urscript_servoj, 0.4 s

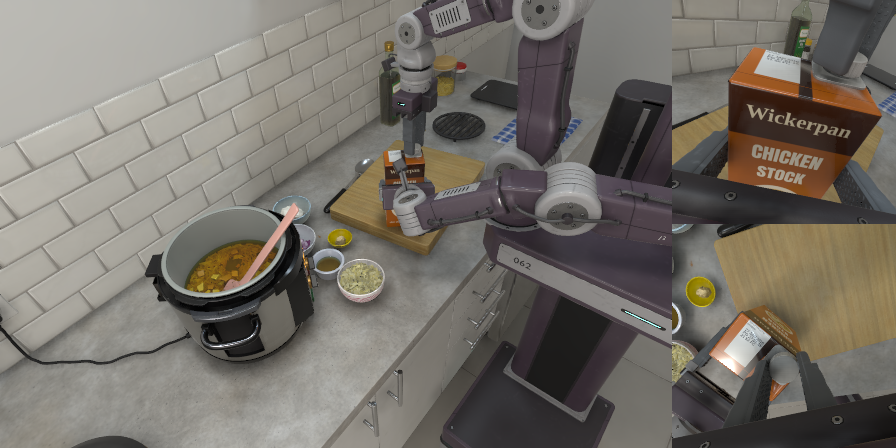R joints 92 -4 119 0 65 -7, 50 -446 258, 0 0 -100, -100 -8 0, 30. L joints -68 75 42 74 63 -109, 78 -454 157, -69 -59 -42, -65 76 0, 91. Torso joints 742. Camera 755 32 807, -49 -55 -68, -67 73 -10
servoj([1.6067, -0.0729, 2.0776, -0.0009, 1.1316, -0.1204]) # right
rq_move(185) # right
servoj([-1.1846, 1.3034, 0.7343, 1.2894, 1.1064, -1.8983]) # left
rq_move(44) # left
set_torso([0.742])

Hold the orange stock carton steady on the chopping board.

servoj([1.6033, -0.0726, 2.0771, -0.0031, 1.1345, 0.7346]) # right
rq_move(255) # right
servoj([-1.1867, 1.3007, 0.7372, 1.2858, 1.1008, -1.8948]) # left
rq_move(66) # left
